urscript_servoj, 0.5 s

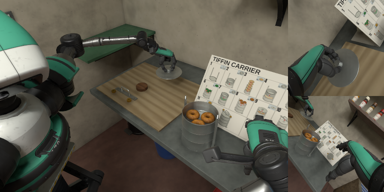R joints 84 7 -37 48 88 -75 -50, 651 38 279, 8 38 -92, 20 90 39, 96, tips 15 -12 123, 21 106 124, 4 106 125, -13 107 122, -28 104 102. L joints 89 111 -84 101 80 -47 19, 410 621 169, 8 4 -100, -92 -39 -9, 17, tips 15 -30 124, 24 -63 126, 6 -62 125, -10 -43 56, -22 -41 51. Torso joints 235. Base. Camera 483 -313 706, -19 78 -60, 98 16 -10
servoj([1.4618, 0.1179, -0.6404, 0.8401, 1.5312, -1.3120, -0.8744]) # right
rq_move(0) # right
set_thumb([0.015, -0.012, 0.123]) # right
set_index([0.021, 0.106, 0.124]) # right
set_middle([0.004, 0.106, 0.125]) # right
set_ring([-0.013, 0.107, 0.122]) # right
set_little([-0.028, 0.104, 0.102]) # right
servoj([1.5606, 1.9341, -1.4677, 1.7704, 1.3915, -0.8184, 0.3280]) # left
rq_move(209) # left
set_thumb([0.015, -0.030, 0.124]) # left
set_index([0.024, -0.063, 0.126]) # left
set_middle([0.006, -0.062, 0.125]) # left
set_ring([-0.010, -0.043, 0.056]) # left
set_little([-0.022, -0.041, 0.051]) # left
set_torso([0.235])
set_base([0.000, 0.000, 0.0000])

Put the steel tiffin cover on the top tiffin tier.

servoj([1.4552, 0.1162, -0.6411, 0.8329, 1.5318, -1.3088, -0.8824]) # right
servoj([1.5960, 1.8007, -1.3462, 2.0027, 1.1812, -1.0950, 0.7275]) # left
rq_move(248) # left
set_thumb([0.017, -0.049, 0.118]) # left
set_index([0.022, -0.052, 0.122]) # left
set_middle([0.006, -0.054, 0.122]) # left
set_ring([-0.010, -0.044, 0.056]) # left
set_little([-0.021, -0.042, 0.051]) # left
set_torso([0.238])
set_base([0.000, 0.000, 0.0002])
